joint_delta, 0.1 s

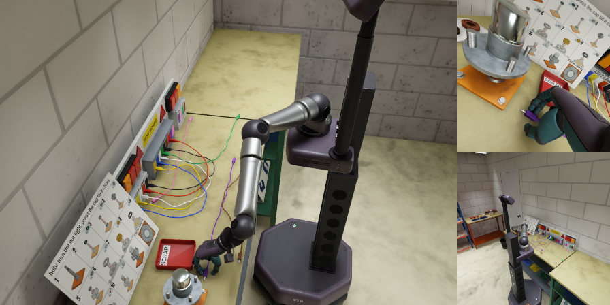R joints -56 84 52 48 81 -68 -71, 337 658 877, -1 10 -99, 100 7 0, 25, tips 15 27 124, 23 67 125, 6 66 125, -10 40 66, -22 39 59. Torso joints 768. Base. Camera 63 1468 2070, 19 -76 -62, -97 -24 0

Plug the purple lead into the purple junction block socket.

R500500500500500500500490t500504499i500497499m500498499r501500500l501500500 B500500500
